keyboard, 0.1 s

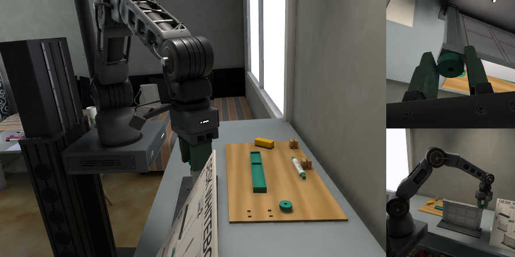R -15 235 502, 0 100 0, -44 0 90, 35. Base. Camera 446, -3 33 94, 100 9 0

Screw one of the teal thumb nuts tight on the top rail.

> q12
